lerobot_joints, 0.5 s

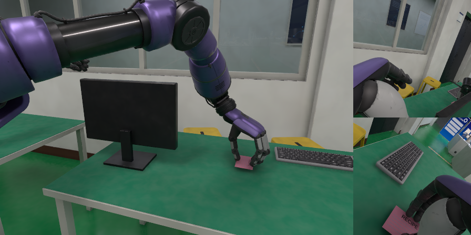R joints -62 143 19 64 -83 61 -68, 866 -831 785, -1 0 -100, 1 -100 0, 46, tips 26 45 218, 37 116 220, 7 118 219, -22 112 213, -48 115 191. L joints 55 14 -15 108 64 -83 47, 765 29 1178, -14 -80 -58, -94 29 -17, 168, tips 26 18 216, 37 -182 218, 7 -183 219, -22 -184 213, -49 -181 180. Torso joints 377. Camera -140 -836 1264, 91 31 -29, 32 -95 0
{"right_j1.pos": -62.5, "right_j2.pos": 143.3, "right_j3.pos": 19.3, "right_j4.pos": 63.6, "right_j5.pos": -83.4, "right_j6.pos": 60.9, "right_j7.pos": -68.2, "right_grip.pos": 27, "right_thumb_x.pos": 25.8, "right_thumb_y.pos": 44.9, "right_thumb_z.pos": 217.7, "right_index_x.pos": 36.8, "right_index_y.pos": 116.4, "right_index_z.pos": 219.6, "right_middle_x.pos": 7.2, "right_middle_y.pos": 118.1, "right_middle_z.pos": 219.4, "right_ring_x.pos": -21.7, "right_ring_y.pos": 111.6, "right_ring_z.pos": 213.0, "right_little_x.pos": -48.5, "right_little_y.pos": 114.7, "right_little_z.pos": 191.2, "left_j1.pos": 55.3, "left_j2.pos": 13.9, "left_j3.pos": -15.0, "left_j4.pos": 108.4, "left_j5.pos": 64.4, "left_j6.pos": -82.5, "left_j7.pos": 47.0, "left_grip.pos": 100, "left_thumb_x.pos": 26.2, "left_thumb_y.pos": 18.5, "left_thumb_z.pos": 216.2, "left_index_x.pos": 36.9, "left_index_y.pos": -182.3, "left_index_z.pos": 218.3, "left_middle_x.pos": 7.0, "left_middle_y.pos": -182.9, "left_middle_z.pos": 219.3, "left_ring_x.pos": -21.9, "left_ring_y.pos": -183.9, "left_ring_z.pos": 212.8, "left_little_x.pos": -49.1, "left_little_y.pos": -180.7, "left_little_z.pos": 180.0, "t1.pos": 377.2}

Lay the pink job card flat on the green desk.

{"right_j1.pos": -51.7, "right_j2.pos": 134.3, "right_j3.pos": 16.0, "right_j4.pos": 76.7, "right_j5.pos": -95.4, "right_j6.pos": 53.4, "right_j7.pos": -75.9, "right_grip.pos": 18, "right_thumb_x.pos": 27.1, "right_thumb_y.pos": 52.6, "right_thumb_z.pos": 215.7, "right_index_x.pos": 36.7, "right_index_y.pos": 112.0, "right_index_z.pos": 218.2, "right_middle_x.pos": 7.2, "right_middle_y.pos": 115.3, "right_middle_z.pos": 218.3, "right_ring_x.pos": -21.7, "right_ring_y.pos": 111.7, "right_ring_z.pos": 213.0, "right_little_x.pos": -48.5, "right_little_y.pos": 114.8, "right_little_z.pos": 191.1, "left_j1.pos": 55.2, "left_j2.pos": 13.9, "left_j3.pos": -15.0, "left_j4.pos": 108.5, "left_j5.pos": 64.4, "left_j6.pos": -82.4, "left_j7.pos": 46.9, "left_grip.pos": 100, "left_thumb_x.pos": 26.2, "left_thumb_y.pos": 18.5, "left_thumb_z.pos": 216.2, "left_index_x.pos": 36.9, "left_index_y.pos": -182.3, "left_index_z.pos": 218.3, "left_middle_x.pos": 7.0, "left_middle_y.pos": -182.9, "left_middle_z.pos": 219.3, "left_ring_x.pos": -21.9, "left_ring_y.pos": -183.9, "left_ring_z.pos": 212.8, "left_little_x.pos": -49.1, "left_little_y.pos": -180.7, "left_little_z.pos": 180.0, "t1.pos": 378.3}
